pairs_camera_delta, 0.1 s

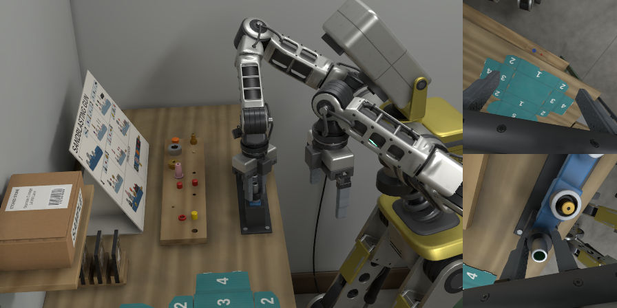R 60 96 1953, 3 84 54, 74 -38 56, 34. L 188 78 1499, 3 84 55, 32 51 -80, 110. Camera 1244, -3 -84 -55

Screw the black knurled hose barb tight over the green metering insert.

R: position x=+0 y=-1 z=+1 rotation rx=+0.0 ry=+0.4 rz=+0.3 grip=+10 | L: position x=+0 y=+0 z=+0
